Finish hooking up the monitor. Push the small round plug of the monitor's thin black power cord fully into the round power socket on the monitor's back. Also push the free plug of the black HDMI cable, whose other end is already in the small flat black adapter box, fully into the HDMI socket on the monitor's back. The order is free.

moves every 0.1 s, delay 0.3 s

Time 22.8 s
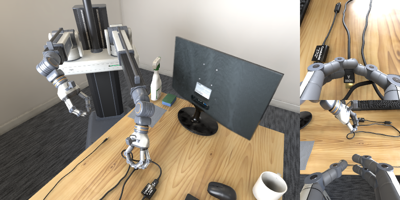C537 R425623392560572465450500414008t500487646i512512647m488512647e383579438 L480660346482576438419524553003t500514630i512505628m488483632e485609408

L499499496497499501500
hold
hold
hold
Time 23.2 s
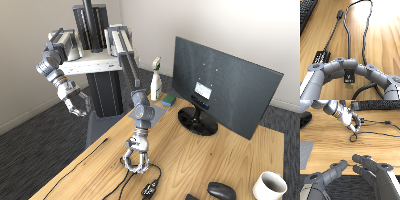C537 R425623392560572465450500414008t500487646i512512647m488512647e383579438 L479661342480570432418526551003t500514630i512505628m488483632e485613408

L501490505505501498500
L504482511510502496500
L511482523512501496500
L517489536510500497500
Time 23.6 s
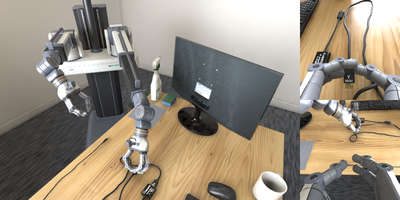C537 R425623392560572465450500414008t500487646i512512647m488512647e383579438 L479661342480571432418526551003t500514630i512505628m488483632e485614408

L518495543506499498500
L516500545503499499500
L516503546502499500500
L515503546502500500500
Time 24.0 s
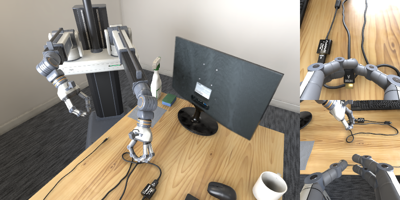C537 R425623392560572465450500414008t500487646i512512647m488512647e383579438 L484656354483581444420522555002t500514630i512505628m488483632e487604411

L515504545502500499500
L515507542
L515514535
L514520525
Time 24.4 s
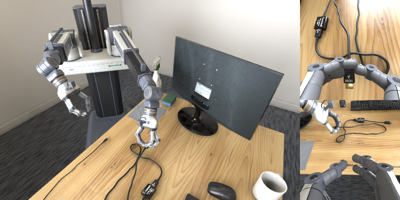C537 R425623392560572465450500414008t500487646i512512647m488512647e383579438 L491658373484583446419521555002t500514630i512505628m488483632e491604428

L508517513
L502510505501499500500
L500504501
L500502500500500500500t500492496m500509496
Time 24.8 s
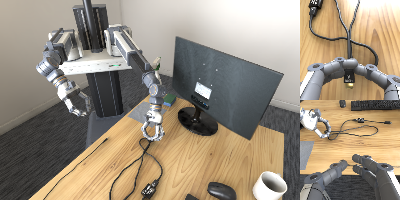C537 R425623392560572465450500414008t500487646i512512647m488512647e383579438 L497665387485583446419521555002t500514630i512505628m488483632e496608441

Lt500497499i500501500m500503499
Lt500501500i500499500m500499500
Lt500503500i500498500m500498500
L499500501t500504500i500496500m500496500
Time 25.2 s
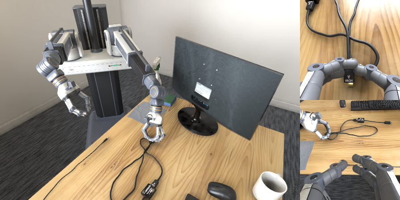C537 R425623392560572465450500414008t500487646i512512647m488512647e383579438 L497667387485583447419521555002t500514630i512505628m488483632e496611442

Lt500505500i500495500m500495500
Lt500511501i500479502m500488499
Lt500508500i500479502m500491499
Li500480502m500496499
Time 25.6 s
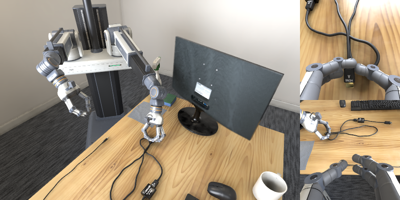C537 R425623392560572465450500414008t500487646i512512647m488512647e383579438 L497668387485583447419521555008t500517630i512502628m488480632e496611442

Lm500503499
Lt500502500i500494501
Lt500502500i500497500
L500498501501500500500
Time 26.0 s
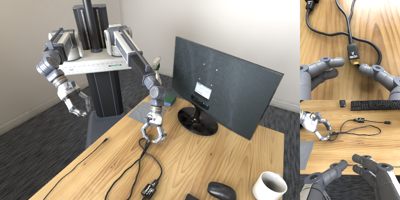C537 R425623392560572465450500414008t500487646i512512647m488512647e383579438 L497668387485583447419521555031t500524629i512481630m488472631e496611442

L500498500504500499500
L500498499508500497500
L500498499513501496500t500499500
L500498499517501495500
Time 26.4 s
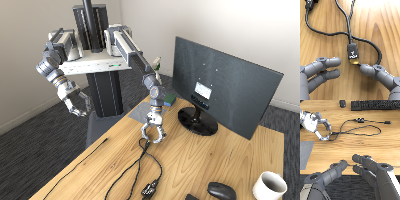C537 R425623392560572465450500414008t500487646i512512647m488512647e383579438 L497668387485584448419520555033t500526629i512477631m488476630e496611441

L499499499518500495500
L499498499518500495500
L500499499518501495500
L500499499518501494500
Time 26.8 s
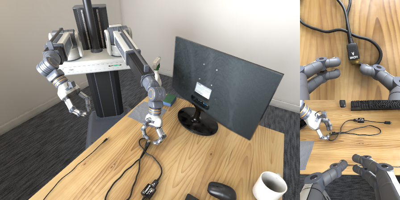C537 R425623392560572465450500414008t500487646i512512647m488512647e383579438 L497668387490594466421513559032t500525629i512476630m488476630e495607432

L500499499515500495500
L499499500512500497500
hold
L500499501502500499500
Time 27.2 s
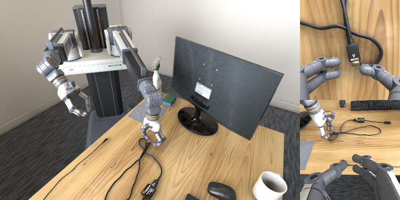C537 R425623392560572465450500414008t500487646i512512647m488512647e383579438 L498668387498600492422503562032t500525629i512476630m488476630e492604417

L500499501
hold
hold
hold
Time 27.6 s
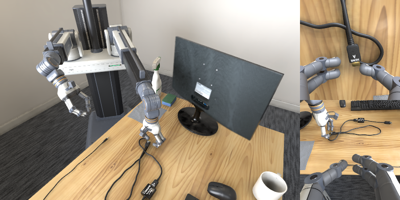C537 R425623392560572465450500414008t500487646i512512647m488512647e383579438 L498668387500600500421500562032t500525629i512476630m488476630e490604411

L496497501499496499500t500499500i500501500m500501500
L492496502498492497500t500496499i500503499m500503499
L490495500498492496500t500499500i500501500m500501500
L491496496499494497500
L492497492499496499500i500499501
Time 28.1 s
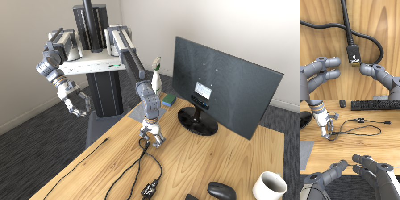C537 R425623392560572465450500414008t500487646i512512647m488512647e383579438 L497668387500600500420501560032t500525629i512476630m488476630e490604411

L494498490
L495498489500500500500i500499500
L495499488
L495500490
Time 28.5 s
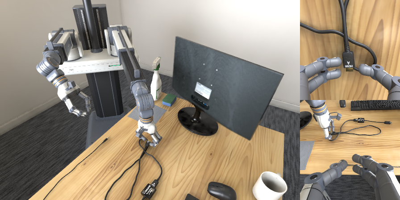C537 R425623392560572465450500414008t500487646i512512647m488512647e383579438 L493667385505600498415505552029t500524629i512478630m488477630e484603411

L496502493
L498501497
hold
hold
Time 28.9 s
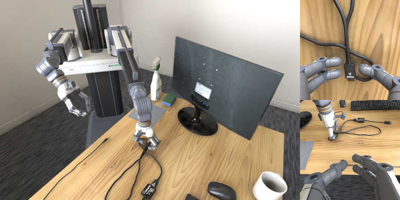C537 R425623392560572465450500414008t500487646i512512647m488512647e383579438 L491667380504600498415505552030t500524629i512477631m488477630e483603405

Lt500496500i500504500m500504500
Lt500495500i500505500m500505500
Li500505500
L499499500t500497500i500505500m500505500
Lt500498500i500505500m500505500
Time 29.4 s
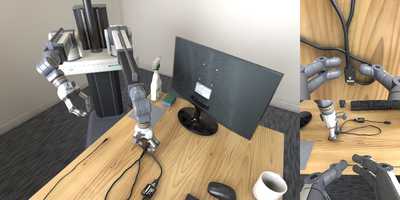C537 R425623392560572465450500414008t500487646i512512647m488512647e383579438 L491668379504600498415505552029t500523629i512477631m488478630e482604405

Lt500498500i500505500m500505500
Lt500497500i500505500m500505500
Lt500501500i500505500m500499500
L500498501i500505500
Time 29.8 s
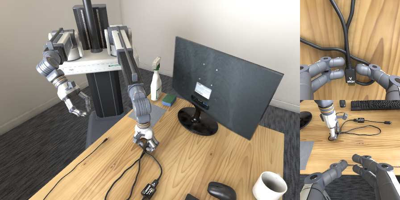C537 R425623392560572465450500414008t500487646i512512647m488512647e383579438 L491668379504600498415505552018t500519629i512484631m488484630e482604404

Li500505500
Li500505500
Li500506500
Li500506499
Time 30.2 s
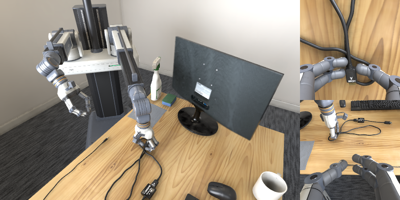C537 R425623392560572465450500414008t500487646i512512647m488512647e383579438 L491668379504600498415505552015t500519630i512489631m488484631e482604404

Li500506499
Lt500494498i500503497m500503499
Lt500489495i500506495m500507497
hold
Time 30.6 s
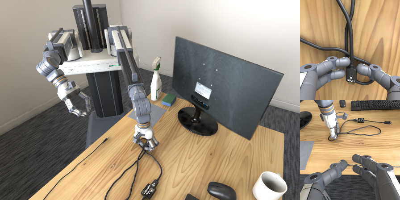C537 R425623392560572465450500414008t500487646i512512647m488512647e383579438 L491668379504600498415505552014t500520630i512493632m488484631e482604404

Lt500489495i500508496m500508497
Lt500488494i500509495m500509496
Lt500487493i500510495m500510496
Li500510494
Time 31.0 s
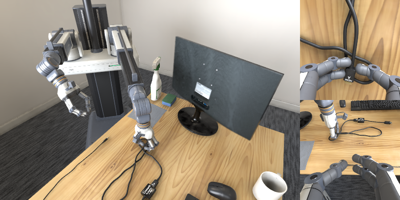C537 R425623392560572465450500414008t500487646i512512647m488512647e383579438 L491668379504600498415505552011t500518630i512494631m488484630e482604404

hold
Lt500491494i500504496m500506497
Lt500498498i500493499m500500499
Lt500503499i500486500m500495500
Lt500505499i500486500m500495500
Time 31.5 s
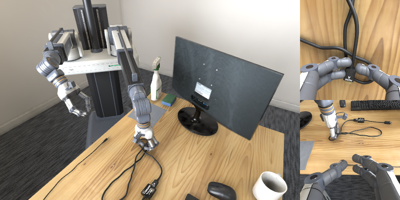C537 R425623392560572465450500414008t500487646i512512647m488512647e383579438 L491668379504600498415505552011t500518630i512495631m488485630e482604404

Lt500505500m500495500
Lm500498500
Lt500501500i500499500
Lt500499500
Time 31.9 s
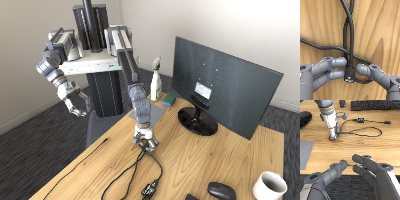C537 R425623392560572465450500414008t500487646i512512647m488512647e383579438 L491668379504600498415505552020t500520629i512484631m488481630e482604404

Lt500499500
hold
hold
L498499501500503500500t500499500i500501500m500501500
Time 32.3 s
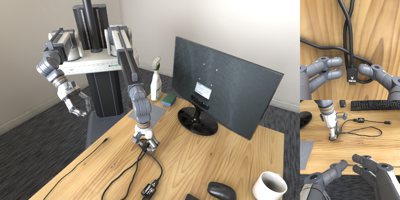C537 R425623392560572465450500414008t500487646i512512647m488512647e383579438 L491668379504600498415505552026t500522629i512479631m488479630e482604404

L497500501500505500500t500494498i500505498m500504499
Lt500495500i500505500m500505500
L499499501
Lt500499499i500502499m500502499
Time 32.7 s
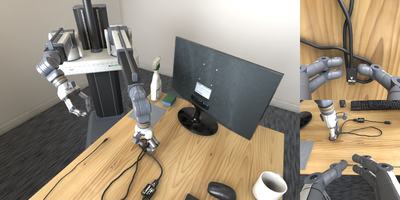C537 R425623392560572465450500414008t500487646i512512647m488512647e383579438 L491668379504600498416505554025t500522629i512480631m488479630e482604404

Lt500493496i500506497m500506497
L500498501t500488492i500510494m500510494
Lt500488493m500510495
Lt500488493i500509496m500512495
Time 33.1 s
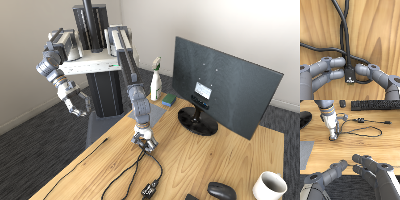C537 R425623392560572465450500414008t500487646i512512647m488512647e383579438 L490668379504600498417505556016t500517629i512484630m488483630e482604405

Lt500487493
Lt500486492i500509496m500513495
Li500510496
Lt500485491m500514494
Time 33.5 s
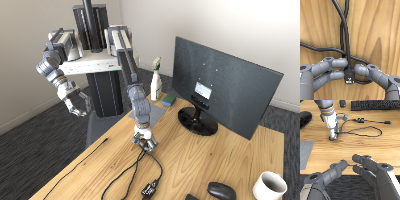C537 R425623392560572465450500414008t500487646i512512647m488512647e383579438 L490668379504600498417505556012t500515628i512488628m488484629e482604405

hold
hold
hold
hold
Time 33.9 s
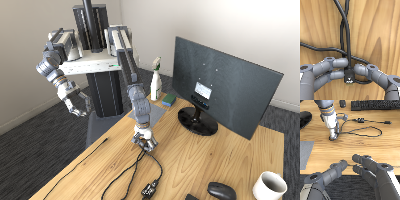C537 R425623392560572465450500414008t500487646i512512647m488512647e383579438 L490668379504600498417505556011t500515629i512489629m488484630e482604405

hold
hold
hold
hold
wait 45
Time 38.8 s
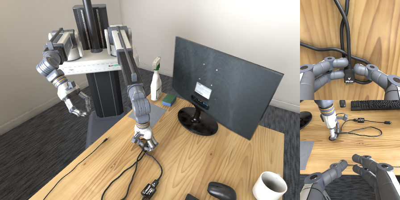C537 R425623392560572465450500414008t500487646i512512647m488512647e383579438 L490668379504600498417505556011t500515629i512489629m488484630e482604405

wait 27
R515503507500498499500 L500488501
R531507513499495498500 L500478502
R541510517498494498500 L503470508500503500500
R545511519499494497500 L506466513500505500500t500485490i500510494m500515493
R548511520499494496500 L509464518501507501500
R548511519498493496500 L510465520501508501500t500488493i500506497m500514494
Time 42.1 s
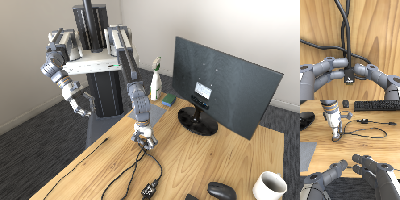C537 R432625394562571467453500412008t500487646i512512647m488512647e387581439 L490664379504600498417505556011t500515629i512489629m488484630e482600405

R547512519498493497500 L514469520501508501500t500489493i500505498m500513495
R547511519499494497500 L519475520501508501500t500487492i500506498m500513495
R547511519499494497500 L526482520501509501500t500485491i500507497m500514494
R547511519499493496500 L532487519501509501500i500506497
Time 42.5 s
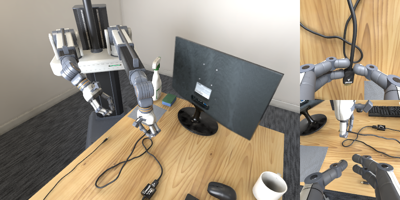C537 R452631402568567471461500408008t500487646i512512647m488512647e400587443 L494650386503600498423504564009t500514630i512492628m488484630e485588411

R546512520499493496500 L534490519501509501500t500487492i500504498m500512495
R546511521499494497500 L534490519501509501500i500505498
R545511524499494498500 L533489520501509501500
R545510526499494497500 L533489520501509501500m500513495
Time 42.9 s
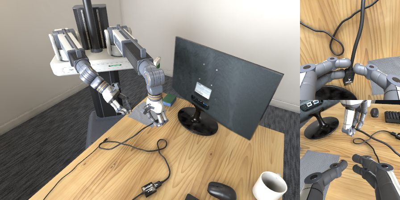C537 R473636410573564477470500405008t500487646i512512647m488512647e414593445 L504642394502600499432502573008t500514631i512493628m488485630e495582418

R544510527500495497500 L534490519501509501500
R544510527500495498500 L534491519501509501500
R544509526499495498500 L533493521501506500500
R544509526499494498500 L532496522501503500500t500485490i500506497m500514494
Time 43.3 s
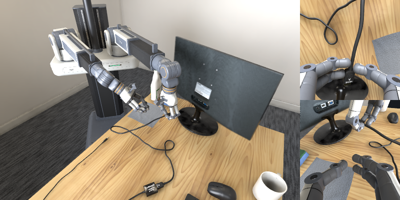C537 R493642420578561483479500402008t500487646i512512647m488512647e429599449 L519638402500600501443500582008t500514631i512493628m488485630e508578425

R544510527500494497500 L531499522t500486491i500505497m500513495
R544510527500495497500 L531501521
R544511525500497498500 L527501519
R544513523500498499500 L520500515
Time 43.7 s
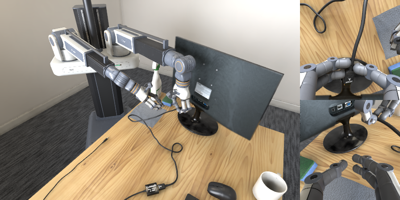C537 R513646432580558489487500401008t500487646i512512647m488512647e445605455 L534636411499600502451498587008t500514631i512494629m488485631e521576431

R544514522500499498500 L510499508
R543514519 L503498503
R540515511499500498500
R534515503499500498500
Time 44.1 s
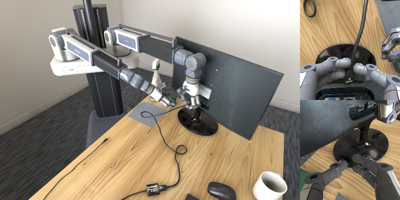C537 R532652442582556494492500400008t500487646i512512647m488512647e462611460 L546637419499600502451498587008t500514631i512494629m488485631e531577437

R520509500500500498500
hold
hold
hold
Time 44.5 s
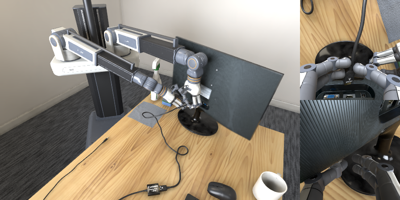C537 R550659447584554493492499400008t500487646i512512647m488512647e477619464 L547637419499600502451498587008t500514631i512494629m488485631e532577438

hold
hold
Rt500499500
L498498501
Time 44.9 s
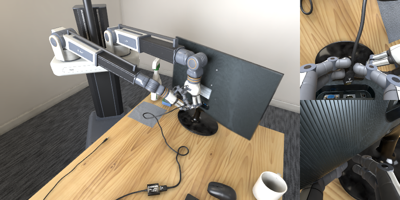C537 R552660447584553494493500400008t500487646i512512647m488512647e479620463 L547637419499600502451498587008t500514631i512494629m488485631e532577438

hold
hold
hold
hold
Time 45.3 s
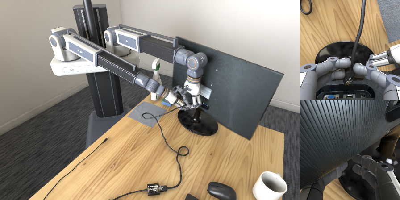C537 R552660447585553493492500400008t500487645i512512647m488512647e479620463 L547637419499600502451498587008t500514631i512494629m488485631e531577438

hold
hold
hold
hold
